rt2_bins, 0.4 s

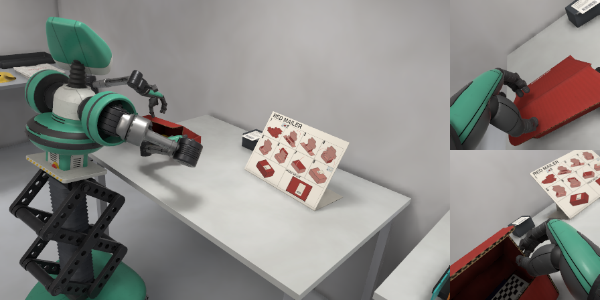R 517 -123 99, 90 33 -28, 41 -87 28, 0, tips 16 38 124, 23 54 125, 7 50 125, -10 43 56, -22 42 51. L 481 20 199, 11 0 -99, -99 -6 -11, 48, tips 15 -15 124, 23 -78 125, 6 -78 125, -10 -40 66, -21 -39 59. Base. Camera -748 -1347 858, 72 55 -42, 63 -77 6

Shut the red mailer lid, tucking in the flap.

0 128 128 128 128 128 128 255 128 128 128 128 128 128 128 128 128 128 128 128 128 128 128 129 119 110 129 124 132 127 128 128 128 128 128 128 128 128 128 128 128 128 128 128 128 128 128 128
